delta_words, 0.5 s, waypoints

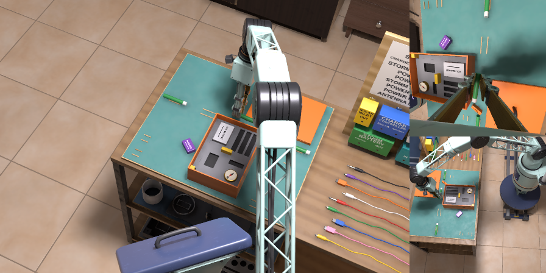R 188 1705 1226, -10 97 -24, 47 26 85, 15. Base. Camera 2612, 3 84 54, 100 -4 0

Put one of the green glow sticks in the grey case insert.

R right 2 up 26 near 5 cw 18 tipright 10 close 6 B500500500
